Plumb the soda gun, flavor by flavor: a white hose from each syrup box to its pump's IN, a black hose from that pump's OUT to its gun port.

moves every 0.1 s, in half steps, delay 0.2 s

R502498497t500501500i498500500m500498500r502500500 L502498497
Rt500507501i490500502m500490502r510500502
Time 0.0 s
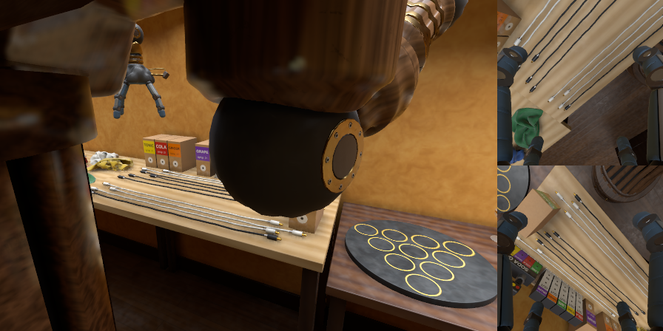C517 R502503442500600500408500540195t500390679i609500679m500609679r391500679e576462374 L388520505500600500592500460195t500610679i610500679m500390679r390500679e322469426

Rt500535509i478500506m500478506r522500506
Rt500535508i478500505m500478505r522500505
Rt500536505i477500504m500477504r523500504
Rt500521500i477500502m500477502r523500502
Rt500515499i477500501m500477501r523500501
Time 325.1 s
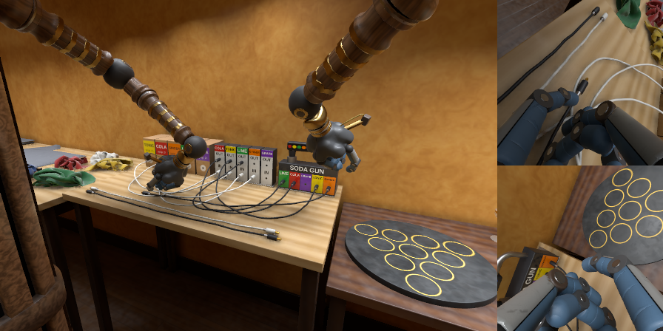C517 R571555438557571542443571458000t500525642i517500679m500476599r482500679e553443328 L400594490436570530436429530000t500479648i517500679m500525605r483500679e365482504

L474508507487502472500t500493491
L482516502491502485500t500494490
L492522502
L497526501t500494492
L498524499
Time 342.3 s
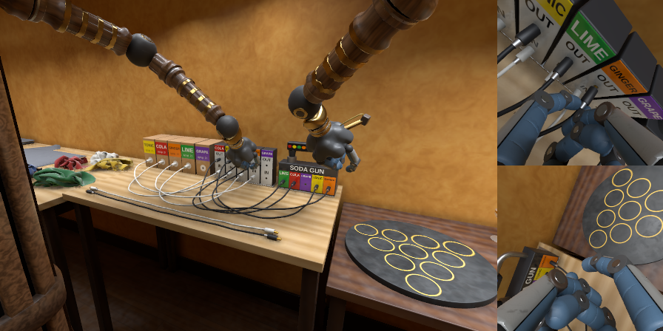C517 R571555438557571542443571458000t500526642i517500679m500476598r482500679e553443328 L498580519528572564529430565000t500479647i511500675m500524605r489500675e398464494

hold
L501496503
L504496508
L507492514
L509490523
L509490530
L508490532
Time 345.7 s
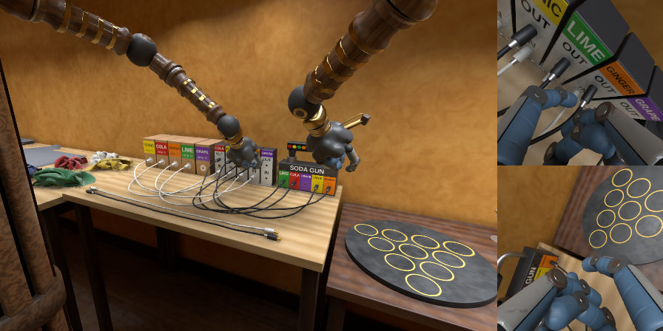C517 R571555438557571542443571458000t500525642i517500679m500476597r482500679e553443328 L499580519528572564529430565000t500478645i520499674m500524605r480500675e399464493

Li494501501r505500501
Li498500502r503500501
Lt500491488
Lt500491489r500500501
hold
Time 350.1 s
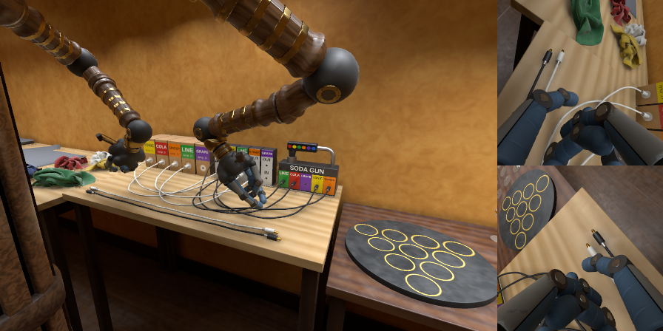C517 R504584430563573475432568527000t500526641i517500679m500476598r482500679e536492389 L357580501438562548451422538000t500478643i517500679m500524604r483500679e330475511

R473538497492504480500e448510590 L432552498501474503500t500492489
R477536499493504481500e446506586 L438554500501476503500
R484522499496504488500e464504555 L460536500502484501500
Lt500491487
hold
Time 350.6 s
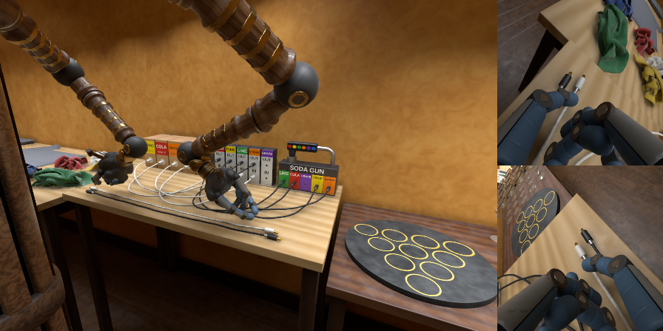C517 R498593430574559468446581524000t500526642i517500679m500476597r482500679e523495410 L340593501427559534446420525000t500478644i517500679m500524605r483500679e320483506

L502496497
Lt500492488
R498500499 Lt500492489
L500500500
R498502499 L501500498
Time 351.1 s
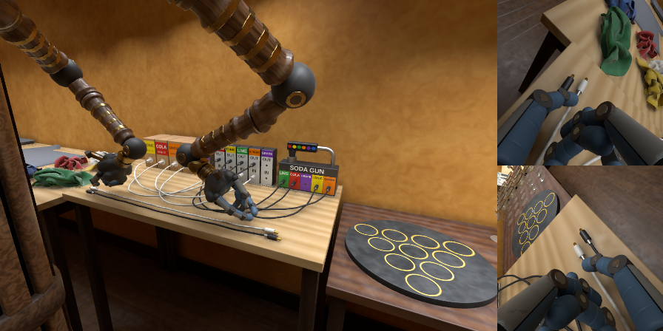C517 R498593430574559468446580524000t500526641i517500679m500476598r482500679e524495410 L340593500427560534446420525000t500478644i517500679m500524604r483500679e319483506

hold
Lt500491487
L501498498
hold
R512502493e503488509 L484502506498500496500t500492488
R535510483500498500500e515466514 L451510520493498486500t500492489
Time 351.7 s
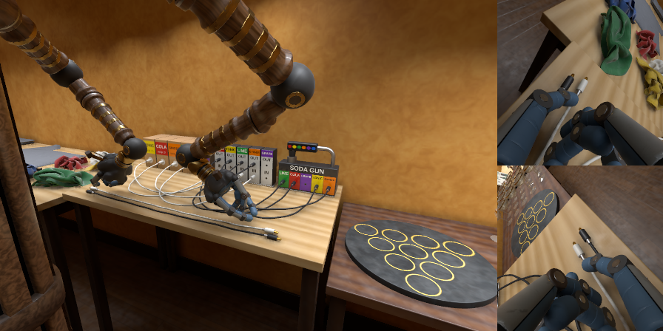C517 R498593430574560468446580524000t500526642i517500679m500476597r482500679e523495410 L341593500427560534446420525000t500477644i517500679m500524604r483500679e319483506

R552514475e522464503 L433516530492498480500
R557516471 L440520523492498483500
R550518475500498500500 L462520514495500490500
R534518481 L486518507498502496500t500491487
R518520490 L503514507499506497500e498508496
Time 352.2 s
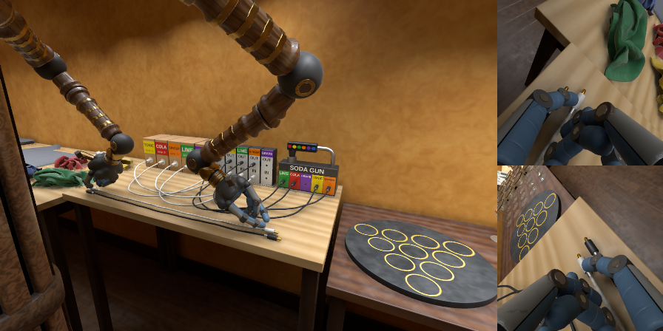C517 R510597424574559469446581523000t500526641i517500679m500476598r482500679e529489408 L328598506435570529436429529000t500478644i517500679m500524604r483500679e303475506

R508518496 L508506510500514500500e491514492
R501516498 L506500516500520500500t500492488e488510492
R497516498 L506498516501522498500t500492489e493504496
R497514498i501500501 L506498513501518498500i501500501e492504495
Ri502501501r501500500
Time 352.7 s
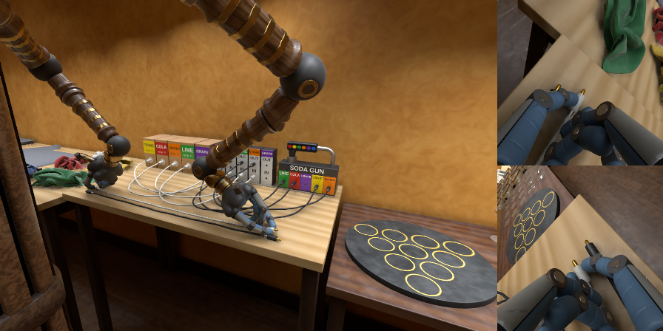C517 R513602423575559469446581523000t500525642i516500678m500476597r482500679e528490407 L329600510440571537440429538000t500478644i517500679m500524604r483500679e301477504

Ri504502501m500500510r501501499 Li501501501
Ri505503502m500500510r502501499 Lt500491487i500501500
R497510498i506503503 Li499500499
Ri506504503r502501499 Li498499499
Rm500500511 Lt500492488i498498498
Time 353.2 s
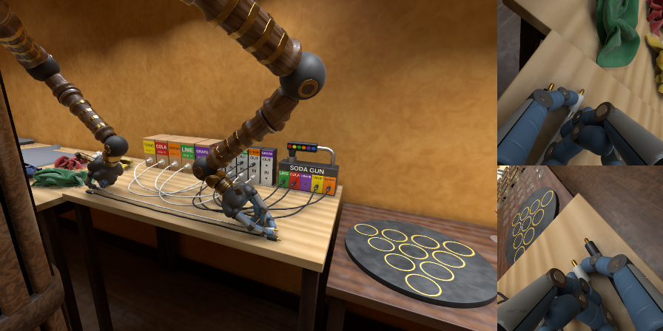C517 R513602423574560469445580523000t500525642i518500679m500475598r483500679e529490407 L330600511442571540441430540000t500477644i518501679m500524604r483500679e300478504

Ri503503501
Ri501502500 Lt500492489i499498499
Ri499502500r501500500 L500500500502498504500i500499500
Ri497501499 L499506502504492508500i501500501
Ri495501498 L499512502508490513500i502501502
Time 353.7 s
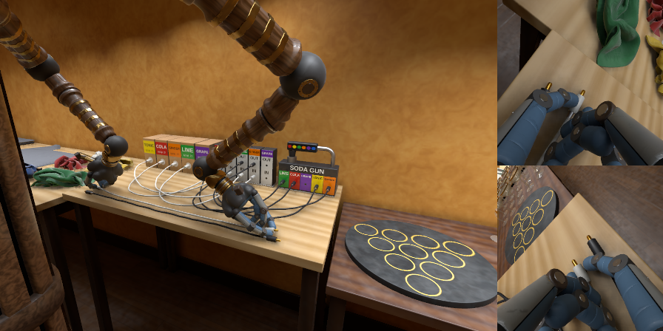C517 R513602423574560469445580523000t500524642i519501680m500476598r483500679e529490407 L330600511441570540442429539000t500478645i516499678m500524604r483500679e300478504

Ri494500498r500500501 L502512501512494518500t500491487i503501503
Ri495499498 L502508497511498519500i501501501
Ri497499499r500499500 L501504498507500512500
Ri499498499r500499499 Li499499499
Ri502498499r501499498 L499504497502500501500
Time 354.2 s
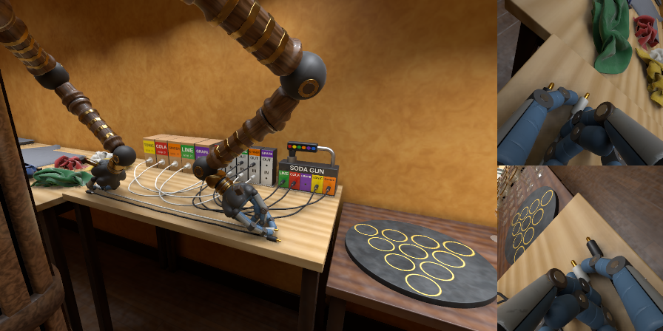C517 R513602423574560470444580523000t500525641i515500678m500475598r482500680e529490407 L330602512431559542450419531000t500478643i518501680m500524604r483500679e309486503

Ri504499500r502499497 Lt500492490
Ri505500500r503499497
Ri505501502r503500498 L498504499
Ri504503502r502501499
Ri501504502r501502501 Lt500491487
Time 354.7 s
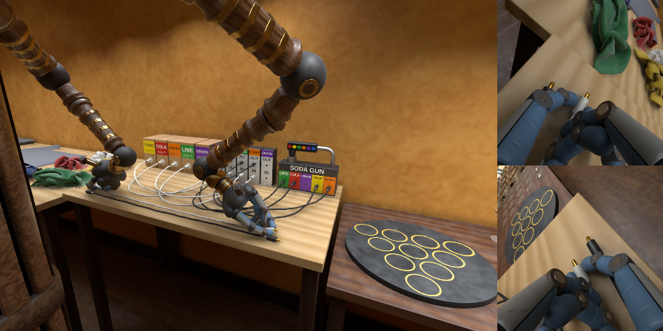C517 R513602423574560469444580523000t500524641i519499678m500475598r484499677e529490407 L330602512431559542450419530000t500478643i517500679m500524604r483500679e309486503

Ri497504501r500503502
Ri493503500r501503502
Ri491503499r501502502
Ri491503497r500500501 Lt500491489i497500500r503500500
Ri493502496 Lt500491490i481500489m500501508r519500489
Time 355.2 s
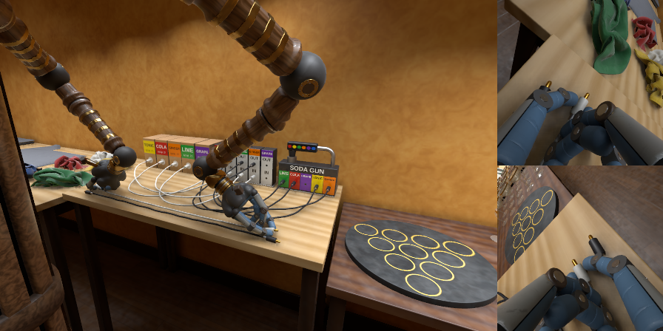C517 R513602423574560469444580523000t500525642i516500680m500475598r483501680e529490407 L330602512431559542450419530000t500478642i517500679m500525603r483500679e309486503

Ri498502497r499499499
Ri504501499r498498498 Li481501488r519500488
R497510498i508501500m500500511r496498499 Lt500491490i481500488r519500488
Ri509500501r497498499 Lt500491488
Ri508500501r499500500 Lt500491487
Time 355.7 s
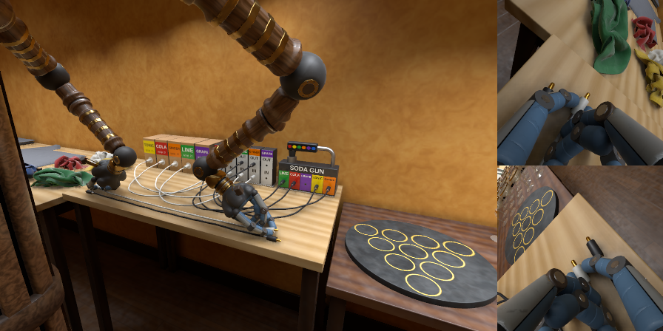C517 R513602423574560469445580523000t500524641i518501679m500475598r482499679e529490407 L330602512431559542450419530000t500478643i515500678m500524604r485500678e309486503

Ri503499501r502501500
Ri497499500 Lt500491489
Ri492499499
Ri493500499
Ri496500499
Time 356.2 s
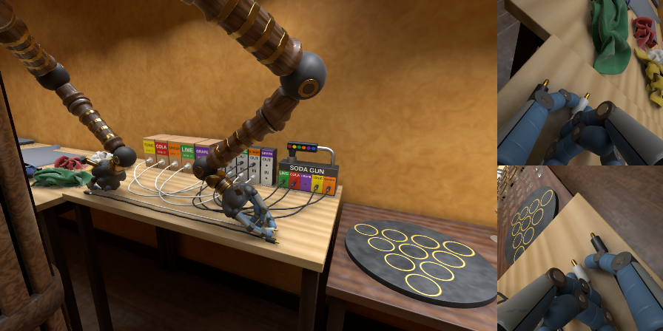C517 R513602423574560470444580523000t500525641i521500680m500475598r482500679e529490407 L330602512431559542449419530000t500478643i515500678m500525603r485500678e309486503

hold
hold
Ri486500495r513500496
Ri481500489r519500489
Ri481501488r519501488
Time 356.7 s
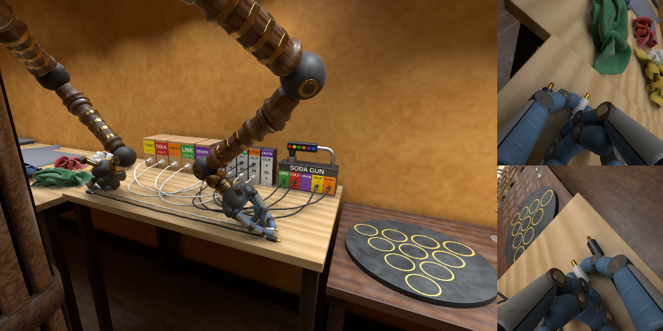C517 R513602423574560469444580523000t500524641i516500678m500475598r483500679e529490407 L330602512431559542450419530000t500478643i515500678m500524604r485500678e309486503

Ri481501488r519501488
hold
hold
hold
hold
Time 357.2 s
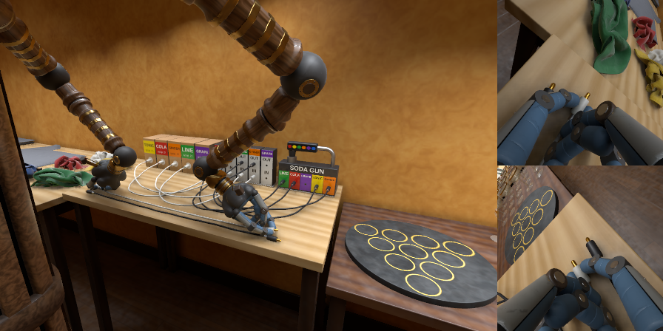C517 R513602423574560469444580523000t500524641i514500678m500475599r485500678e529490407 L330602512431559542450419530000t500478643i515500678m500524604r485500678e309486503

hold
R493494500 L502490497
R490478501 L505474496
R490460501 L504458498
R493442503 L504446498
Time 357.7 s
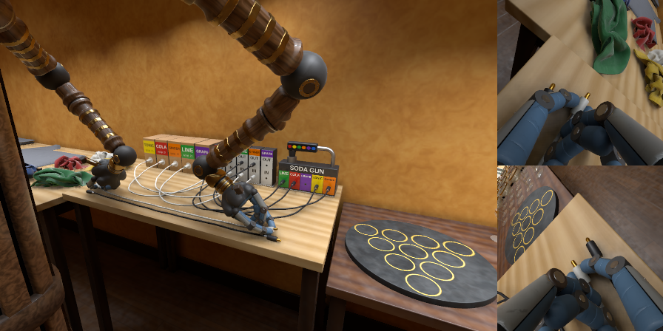C517 R512600424574560469444580523000t500525642i514500678m500475598r485500678e529489407 L330600511431559542450419530000t500478644i515500678m500524604r485500678e308485503

R501424513501494503500 L507428507497506498500
R506410528502488508500 L516412520494512494500
R511400541502484511500e538408508 L521400530492516490500
R514396548503480514500 L523398534490518489500
R515394553503478514500 L526396536489520488500e472390517
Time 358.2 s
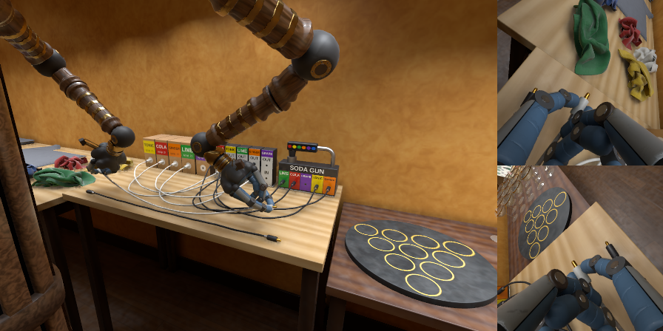C517 R513579430573564476439576519000t500525642i514501678m500476598r485501678e537473407 L334579515437564545449423538000t500478644i515500678m500524604r485500678e302468508

R512398555503478514500 L533400534490522486500e473390511
R503410562503476514500 L547410526490524486500
R495424566503470514500 L562424522490528489500
R489450560502462508500 L576444512494536494500
R487472549501454503500 L587462502498546499500
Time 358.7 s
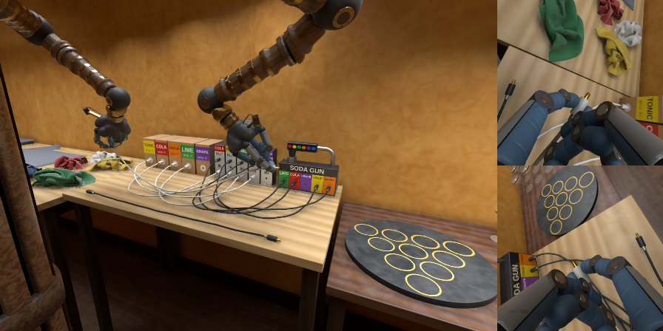C517 R514554447566575495426567505000t500525641i514501678m500476598r485501678e545447406 L346554524456575550451434556000t500478645i515500678m500524603r485500678e296441511

R484486542500450500500 L601482492500550500500
R480492542500450500500 L609494487500550500500
R479496543502452501500e491462518 L611500484501550498500e573492517
R477500547502452501500 L612502482501550498500e571490516
R478506545502452501500e500480500 L612504482501550498500e573488512
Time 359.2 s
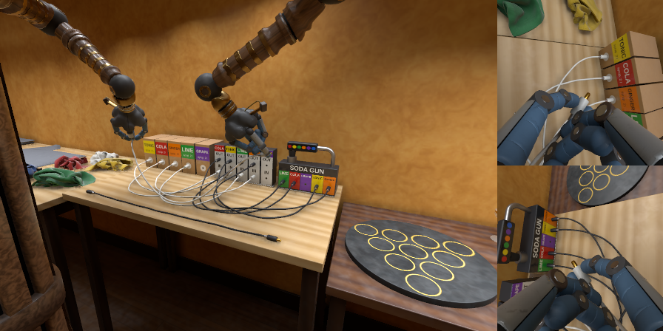C517 R510550462561575524430566472000t500525642i514501678m500476598r485501678e543435411 L375549524482575563480434573000t500477644i515500678m500524604r485500678e312434516

R480510545500450500500e517508470 L611506484498550499500e564488508
R484514542499450502500e527526448 L605514493498552499500e531512504
R489522543502452504500e527526448 L598526500499550497500e510534499
R491536554507458507500e528544439 L586542511499540497500e521536502
R494552563510466514500e522556445 L577558522499530497500e516560498
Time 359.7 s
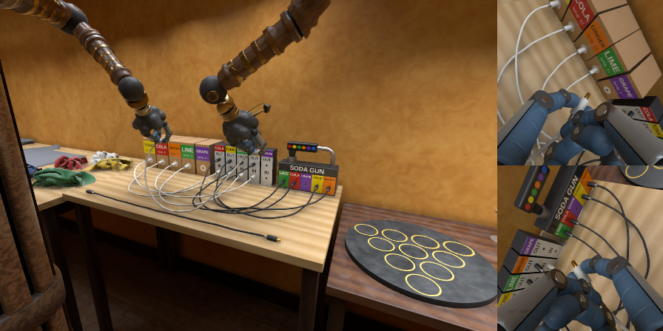C517 R504553476544576548450565443000t500526642i514501678m500476598r485501678e546436404 L406553521512576564516435574000t500478644i515500678m500524604r485500678e326436518

R505574565513474520500 L566574534501518498500e505582496
R516592563515482524500 L552586541499510497500e520584492
R522600558515484524500 L539596547499506497500e527570491
R525600552513484523500 L532598550499506497500e522572488
R526594551513486523500 L531592551501506498500e499594480
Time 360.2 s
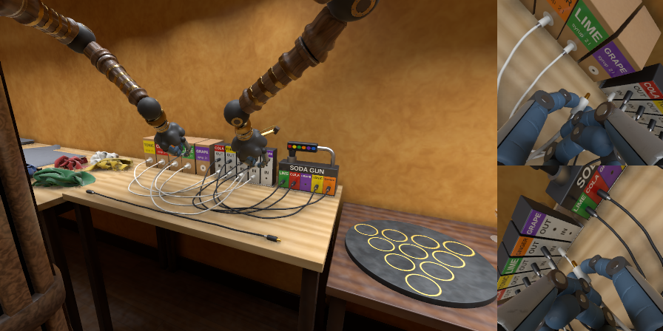C517 R505574494519575564453564439000t500526642i514501678m500476598r485501678e549454393 L424574530523576561527435570000t500478645i515500678m500525603r485500678e333454516

R525582552513488520500 L527580554500504500500e481608471
R523556546508494513500 L519556551e488578475
R519534541 L512534544e506536487
R517520540 L511520541
R516512537 L513514539
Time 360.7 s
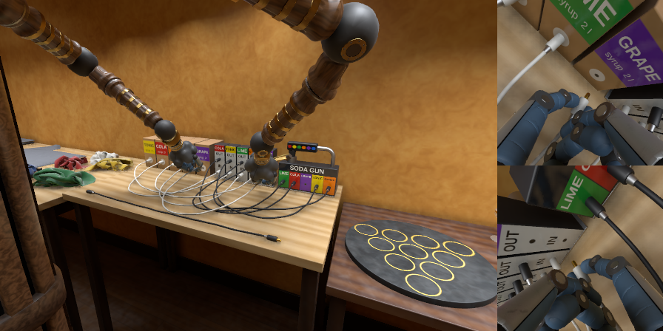C517 R511593508503571570450562440000t500525641i514501678m500476598r485501678e545472390 L432592544525576560530435570000t500477644i515500678m500524604r485500678e333473511

R511504524500500500500 L507506526
hold
R499498497 L497498498
L497498498501500498500
hold
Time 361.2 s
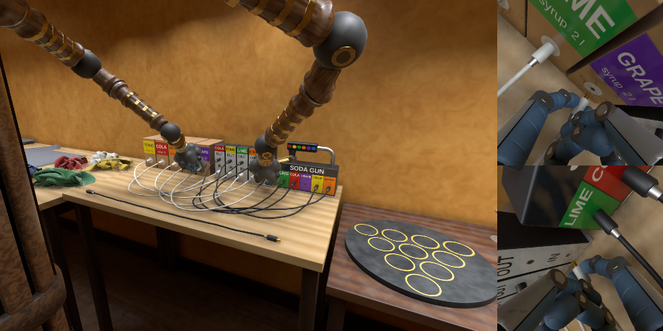C517 R514595513503571570449562440000t500525642i514501678m500476598r485501678e544473394 L434594549525576560530435570000t500478644i515500678m500524604r485500678e336474511

hold
hold
hold
L497498498
hold
